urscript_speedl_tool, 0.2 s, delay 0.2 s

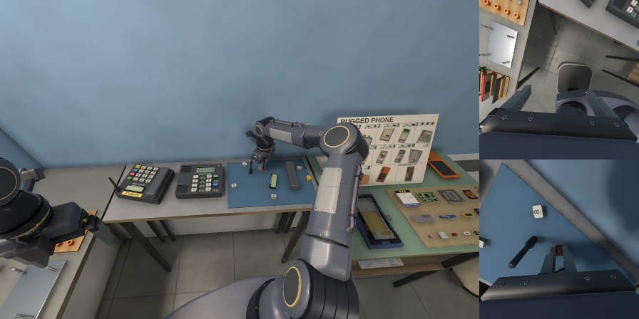R 103 675 605, 0 100 0, 66 0 75, 14. L -333 414 143, 0 100 0, 93 0 35, 110. Base. Camera 704, 0 72 69, 100 0 0

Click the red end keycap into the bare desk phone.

speedl(in_tool([0.002, -0.004, -0.200, 0.01, -0.01, 0.09]), a=5) # right
rq_move(255) # right
speedl(in_tool([0.000, 0.002, 0.000, 0.00, 0.00, 0.00]), a=5) # left
rq_move(0) # left
set_base([0.000, 0.000, 0.00])
